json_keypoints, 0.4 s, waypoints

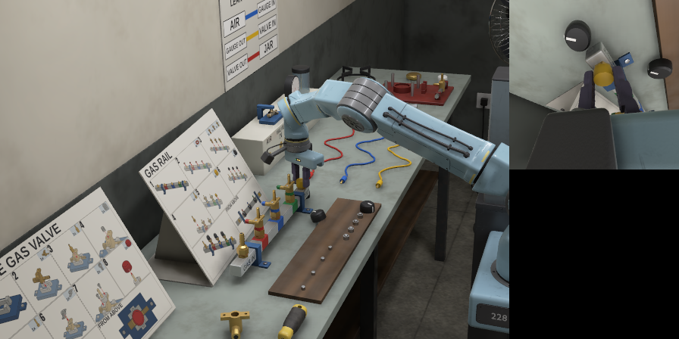R -208 -616 68, 0 -1 -100, 39 92 -1, 24. Base. Camera 1588 69 925, -84 -38 -39, -39 92 -5
{"arm": {"points": [-208.0, -615.4, 188.0, -217.2, -636.4, 68.1, -199.7, -595.7, 67.9]}, "base": [0.0, 0.0, 0.000]}

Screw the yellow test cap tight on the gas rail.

{"arm": {"points": [-214.1, -608.5, 187.9, -223.5, -613.2, 67.9, -204.7, -606.3, 67.8]}, "base": [-0.1, 0.0, 0.000]}
